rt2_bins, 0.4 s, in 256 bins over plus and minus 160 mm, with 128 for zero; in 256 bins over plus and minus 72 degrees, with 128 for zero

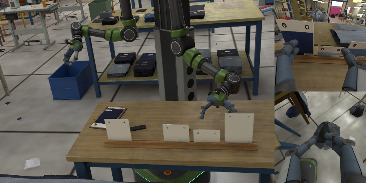R 453 -355 1033, 67 6 -74, 9 -100 0, 24, tips 0 -21 145, 12 20 147, -12 20 147. L 303 663 969, 77 61 -19, 62 -78 -1, 116, tips 0 67 145, 12 -66 147, -12 -66 147. Base. Camera 1219 1368 1670, -53 -73 -44, -77 63 -12

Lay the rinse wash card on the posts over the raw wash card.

0 128 129 128 128 128 128 206 128 128 128 128 128 128 128 128 128 112 167 130 136 117 129 20 128 128 128 128 128 128 128 128 128 128 128 128
